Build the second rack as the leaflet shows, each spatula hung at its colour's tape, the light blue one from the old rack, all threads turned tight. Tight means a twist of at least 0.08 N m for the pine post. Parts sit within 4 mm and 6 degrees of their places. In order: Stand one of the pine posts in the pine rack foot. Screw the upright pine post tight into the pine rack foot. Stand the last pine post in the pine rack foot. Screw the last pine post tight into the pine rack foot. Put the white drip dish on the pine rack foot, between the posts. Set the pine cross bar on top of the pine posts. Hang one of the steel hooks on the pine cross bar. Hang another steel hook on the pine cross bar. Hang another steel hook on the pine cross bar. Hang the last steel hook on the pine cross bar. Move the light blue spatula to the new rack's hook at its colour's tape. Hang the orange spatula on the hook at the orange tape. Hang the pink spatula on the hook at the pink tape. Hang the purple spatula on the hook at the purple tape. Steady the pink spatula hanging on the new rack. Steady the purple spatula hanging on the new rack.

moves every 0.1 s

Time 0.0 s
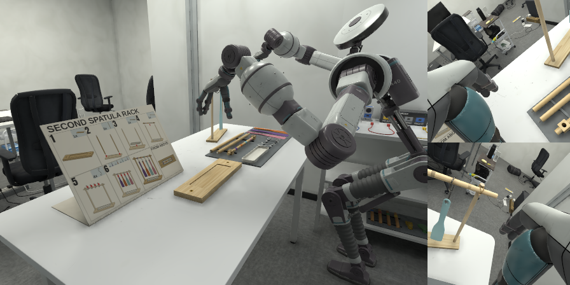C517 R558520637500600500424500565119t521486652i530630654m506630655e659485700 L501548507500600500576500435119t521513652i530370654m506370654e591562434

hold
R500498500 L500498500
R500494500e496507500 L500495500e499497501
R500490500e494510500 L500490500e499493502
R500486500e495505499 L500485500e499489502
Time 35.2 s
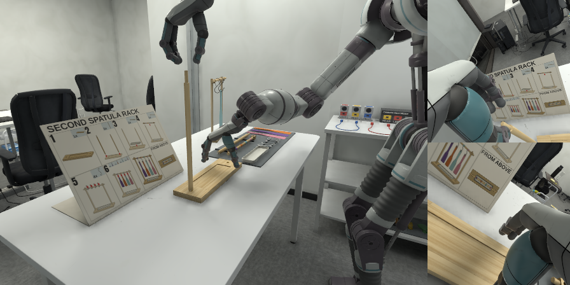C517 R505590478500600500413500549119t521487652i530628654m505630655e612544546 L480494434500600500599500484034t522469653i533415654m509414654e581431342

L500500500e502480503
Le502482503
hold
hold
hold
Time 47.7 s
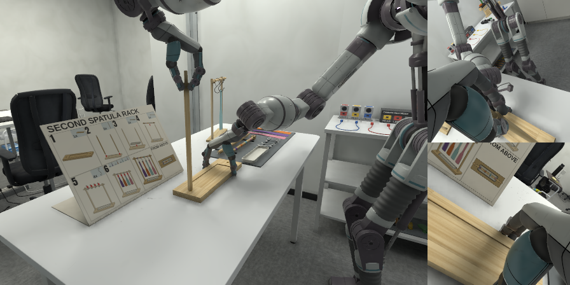C517 R505598479500600500413500549106t521496653i529623655m505622654e614545545 L479513433500600500413500451010t523458653i533431653m508424654e551446377

L501500499500455500500t499510500i501486501m500491500
L501500499500450500500t498511500i500484501e530500453
L501500499501448500500t499507500i500492501m501497500
R501505500 L501500499501448500500t500502500m501500500e538497452
L501500499501449500500m500501500
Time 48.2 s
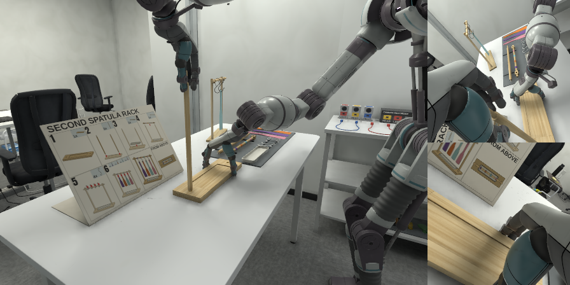C517 R505598478500600500413500549106t521496653i529623655m506622654e614546545 L480513432501600498488498401031t521468653i534417654m509416654e566445355

L501500500501454501500m500501500
L501501500502459501500e530494471
R500506501 L500500500501463501500
L500501501501466501500
L501502501501468501500
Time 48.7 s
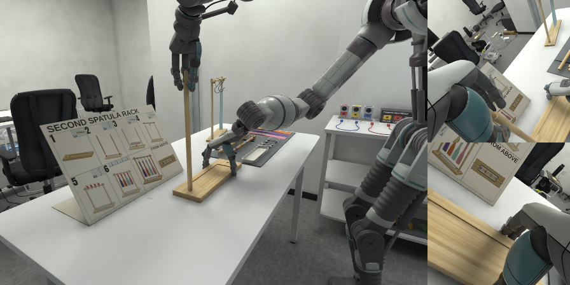C517 R505598479499600500413500549106t521496653i529623655m506622654e614545545 L480513432500600500556500417030t521468653i534417654m509417654e580442341

L500502500500470501500
Rt499517502i501492502 L500500500500471500500e507492495
L500501501499470500500
L499501501499469500500
L499500501499469501500
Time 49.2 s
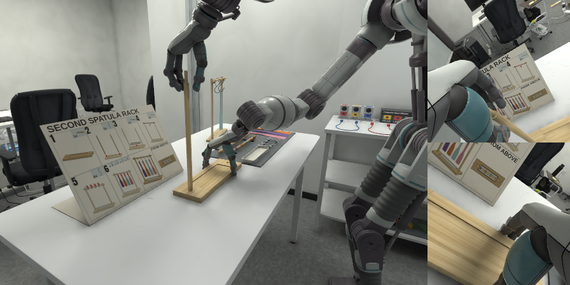C517 R505598479499600500413499549106t521496653i530623656m506622654e614546545 L480513433501600501592500460030t521468653i534417654m509417654e583439339

L499501500499467501500
L499501500499464500500
L498501501499461500500
L498501501499455500500
L498502501498450500500e466490535
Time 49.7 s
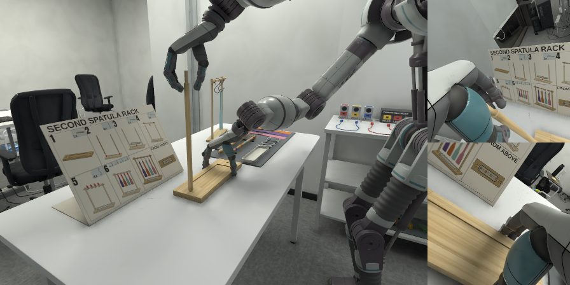C517 R505598478499600500413499549106t521496653i530623656m506622654e614545545 L480513433500600502594499533030t521468653i534417654m509417654e575438346

L498501501498449499500
L498500502498448499500e463492545
Rt501517502i499492502 L499501501498448499500
L498500501497450498500e468498546
R501506500 L498501501497458498500
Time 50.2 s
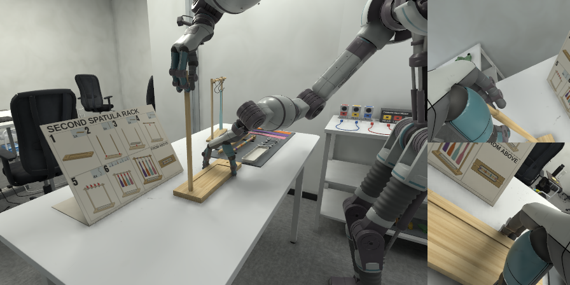C517 R505598479499600500413499549106t521496653i530624655m506621654e614545545 L480513433499600502529499596030t521468653i534417654m509417654e558435367

L499501501498468498500e482497530
L500501500499482499500
L500499500499494499500
R501505501
L499501500
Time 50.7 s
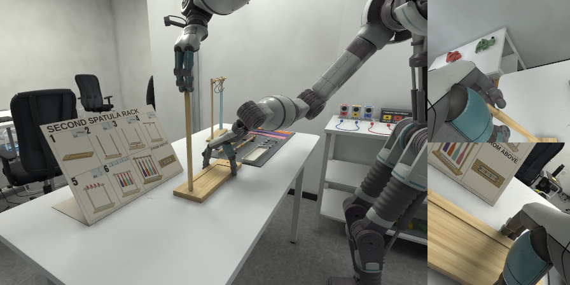C517 R505598478499600500413499549106t521496653i530624655m506621654e614546545 L480513433499600501507499600030t521468653i534417654m509417654e553435375

hold
hold
L498501500
R501506500
hold
hold
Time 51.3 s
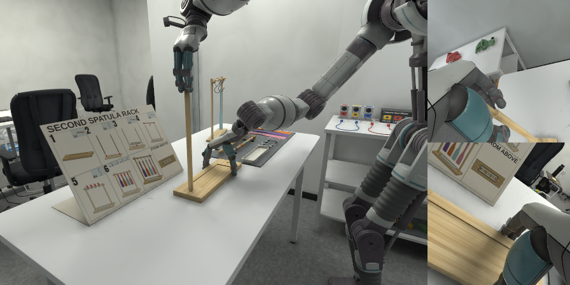C517 R505598478499600500413499549106t521496653i530624655m506621654e614546545 L480513433500600500507500600030t521468653i534417654m509417654e553435375

Lt500501500i500499500
Lt500498500i500503500m500503500
Rt502517502m499491501 L499501500500501500500t500497500i500504500m500504500
Li500504500m500504500
Lt500497500i500504500m500504500
R500506501 L499501500500501500500i500504500m500504500
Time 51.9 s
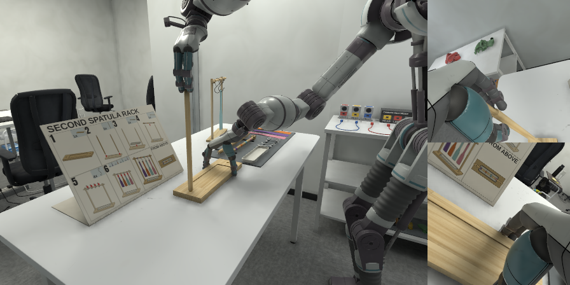C517 R505598478499600500413499549106t521496653i529624655m505621655e614546545 L480513433500600500508500600021t522464653i534422654m509422654e553435375

Lt500497500i500504500m500504500
Li500504500m500505500
Lt500497500i500504500m500505500
L499501500500501500500t500497500i500499500m500505500
L499501501500503500500t500497501i500499500m500503500
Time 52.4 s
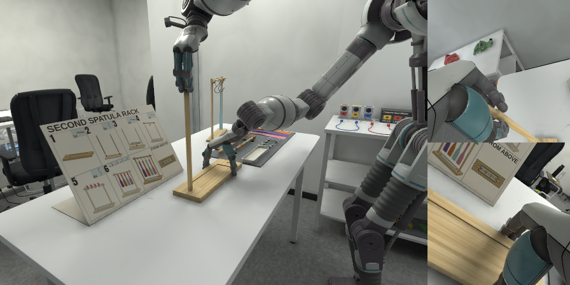C517 R505598478499600500413499549106t522496653i529624656m505621655e614546545 L479513433500600500510500600013t522460653i534425655m509429655e553435375

L500501501500513500500t499497501m500499500e506495492
L500500500500526500500t499496500
L500500499500539500500t500499500i500501500m500501500
L501503499501547500500t501494498i499504499m500505499e526499461
Rt499518502m501492501 L501502499501551500500t501487496i499508498m499508497
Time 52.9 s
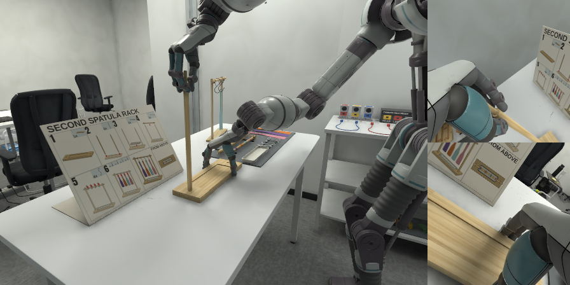C517 R505598479499600500413499549106t522496653i529624655m505621655e614545545 L480513433500600500567500574007t522455653i534425655m509430654e561433363

L500500499501552501500t502480493i498511496m499510495e535506455
L500500500502551501500t501484494
R501505500 L500500500502549500500t501484494i498511496m500506497e535510462
R501505500 L500500500502545500500t501486495m500505499
L499500501502541501500i498512496e523503479
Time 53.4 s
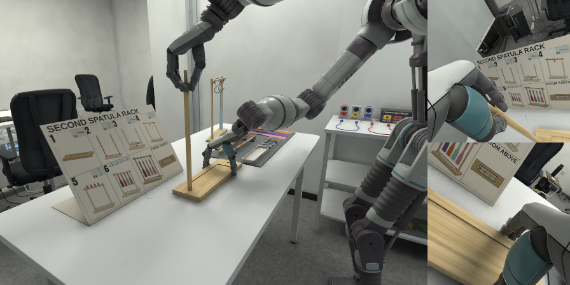C517 R505598479499600500413499549106t521496653i529624655m505621655e614545545 L480513433500600499600500494001t522452652i534426654m509435653e577437344

L499501501502538501500m500504498
L500501501502535500500t501487496i498511497
L499502500501532499500t501488496i498510497m500502499
L499501501501530499500i498509497e501501499
L499501502502530500500t501489496m500501500
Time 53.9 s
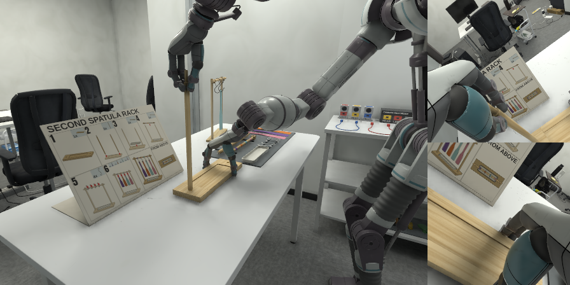C517 R505598478499600500413499549106t521496653i529624655m505621655e614545545 L480513432499600499578500437002t522453652i534426655m509435653e582438339

L499501502501529500500e495500504
L500501502501529499500i499508497
L500501502501530499500t501489496
L499502501500532499500
R500505500 L499501501500535499500e478506519
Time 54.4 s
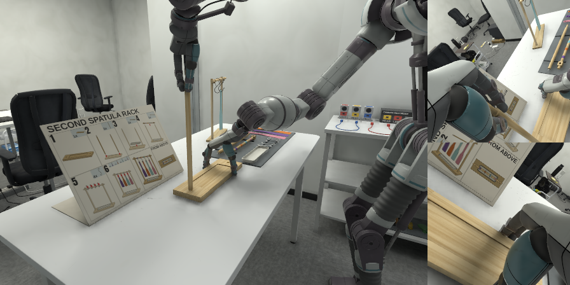C517 R505598478499600500413499549106t521496653i529624655m505621655e614546545 L479513432498600500531500405002t522453652i534427654m509435653e578441343

L499500503500538499500
L499500502500543499500t500488496i498508497
L499501502499548499500e464504540
L499501502499551499500
L499500502499552499500e462500551
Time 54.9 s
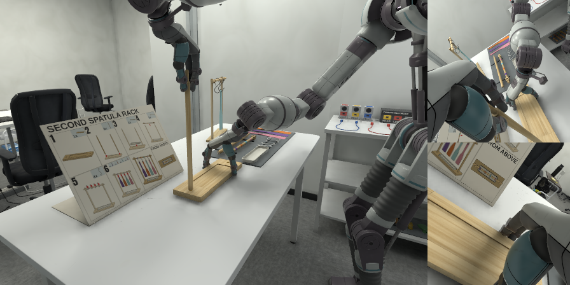C517 R505598479499600500413499549106t520495653i529623656m505621655e614545545 L479513432498600502449500414002t522453652i534426654m509435653e562444360

L499501502498552498500
L500500502498550499500t500487496i498510497e470498549
L500500502498542499500
L501500501498531499500
R500505500 L501500500498516499500
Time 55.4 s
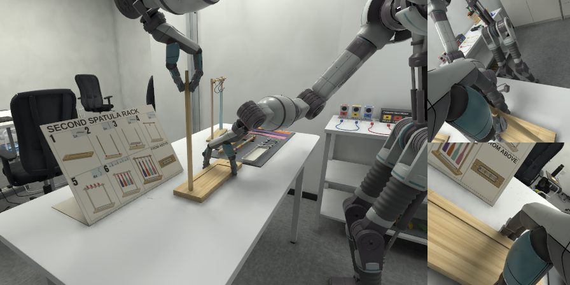C517 R505598479499600500413499549106t520495653i529623656m505621655e614545545 L479514433499600502404500471002t522453652i534426655m509435653e550444380

L501500500498505499500t500488496i498509497m500501500
L500500500
Lt500490496
Lt500493498i499506498m501500500
Lt500498500i500501500m500500499
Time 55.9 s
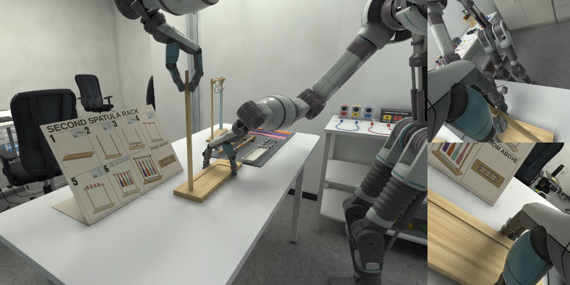C517 R505598478499600500413499549106t520495653i529623656m505621655e614545545 L479514433499600501404500472003t522454653i534426655m509435653e549444381

Lt500501500i500499500m500499500
L500500500499499500500
L500500500499495500500i500499499m500498500
L500500500500484499500t500500499m500498500e505498489
R501506501 L500500499500471499500t500503500i500496500m500495500
L500500498500459500500t500508500i499492500m500489501
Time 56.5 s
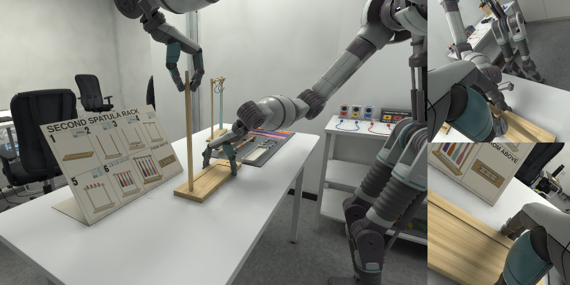C517 R505598479499600500413499549106t520495653i530623656m506621655e614546545 L479513433500600499413500451009t522457652i534423654m509432653e551444377

L501500498501452500500t500513500i499491500m500486501e527500455
R501505500t502518502i501493502m499492500 L501500498501448500500t500509500i500496500
L501499499501448500500t500503501e538496450
L501500499501449500500i500502501
L501499500502451501500i500502500
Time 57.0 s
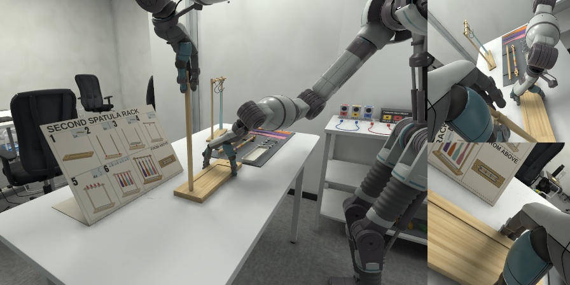C517 R505598478499600500413499549106t521495653i530623656m505621655e614546545 L479513432501600498487498401030t522467653i534416655m509418654e567442354

L501500500502456501500i500501500e533494466
R500506501 L501500500501461501500
L500500500501465501500
L500500501501468501500
L500501500501470501500e513492490
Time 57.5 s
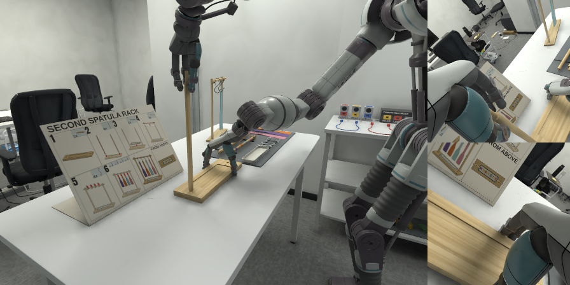C517 R505598478499600500413499549106t521495653i530623656m505621655e614546545 L480513432500600500556500417029t522466653i534417655m509418654e580439341

L500501500500471501500
L500501500500471500500
L500501501500470500500
L499501501499470500500
L499501501499470501500
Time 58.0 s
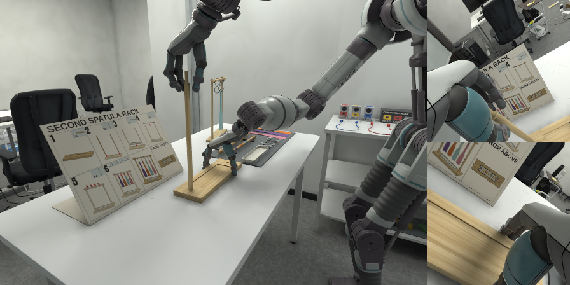C517 R505598478499600500413499549106t521495653i530623656m505621655e614546545 L480513432501600501591500459029t522466653i534417655m509418654e582436340

L499500501499467501500
L499500500499464500500
L498500500499461500500e480490520
L498501501499457500500
L499500501498452500500e468488535
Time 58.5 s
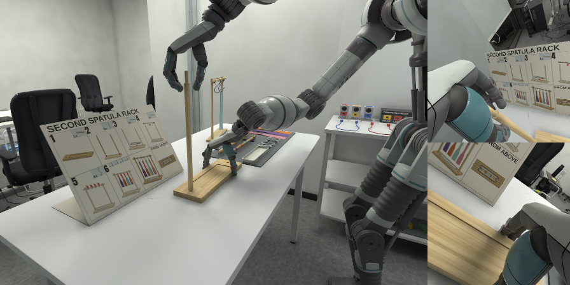C517 R505598478499600500413499549106t521495653i530623656m505621655e614545545 L480512433500600502596500527029t522466653i534417655m509418654e574433348

L499502501498449499500e464488542
L498501501498448499500
L498501501498448498500e465494548
L498500501498451498500
L499500501498459499500
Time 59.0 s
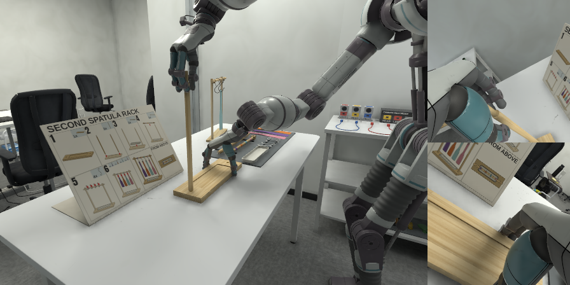C517 R505598478499600500413499549106t521495653i530623656m505621655e614546545 L480512433499600502535499594029t522466653i534417655m509418654e557430369

Rt502518502i499492502 L499500500498469499500e484502527
R501505500 L500500500498484498500
L499500500499495499500
hold
hold
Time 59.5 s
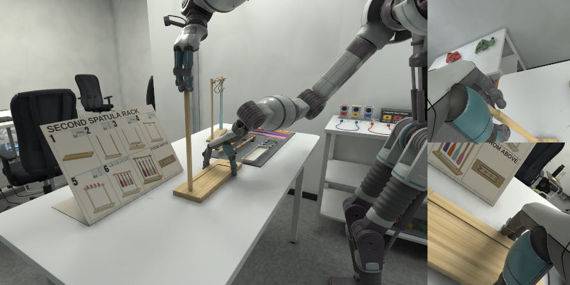C517 R505598478499600500413499549106t522495653i529623656m505621655e614546545 L480512433499600500507500600029t522466653i534417655m509418654e553430376

hold
Lt500499500i500501500
Lt500495500i500504500m500503501
L500501500500501499500t500494500i500505500m500504501
Lt500495500i500505500m500505500
L499501500500501500500t499495500i500505500m500506500
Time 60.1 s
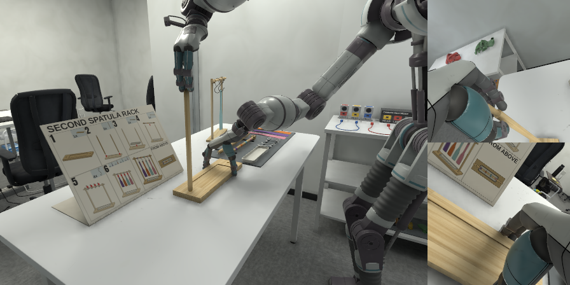C517 R505598478499600500413499549106t522495653i529623656m505620655e614546545 L480512433500600500508500600017t522460654i534423655m509422655e553430376

Lt499495500i500505500m500506500
L499501500500501500500t500495500i500506500m500505500
Rt500518502 Lt500499500i500501500m500501500
Lt501493497i499503498m500503498
L500501500500503500500t501488495i499506497m500504497
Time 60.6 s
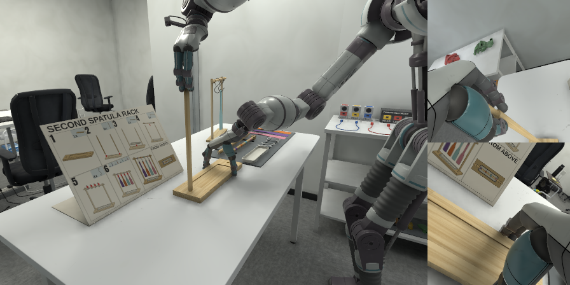C517 R505598478499600500413499549106t522495653i529623656m505620655e614546545 L480513433500600500510500600007t521455653i534426655m509429654e553430376

L500501500500513500500t501490497i499506498
L500500499500526500500t501490497i499507498m500503499
L500499499500539500500t502486495i498509497m500505498e520495470
L501500499501547500500t502483494i498510497m500506498
Rt499518502m501493501 L501500499501551501500t503481493i498511496m499506497e532502455
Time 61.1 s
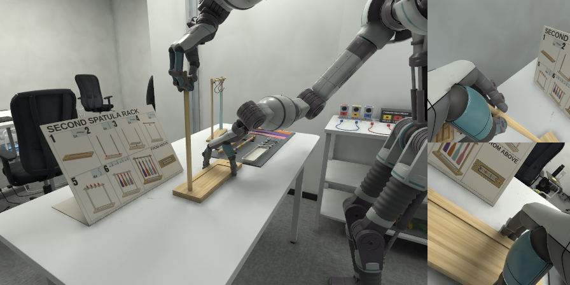C517 R505598478499600500413499549106t522495653i529623656m505620655e614545545 L480513433501600499567500575003t521453652i534427654m509432652e561429364

L501500499501552501500t503480492i498513495
R501506501 L501500500502551500500t502481493e537511455
L499499499502550500500m500504499
L499499500502546501500e530512469
L499499500502540501500
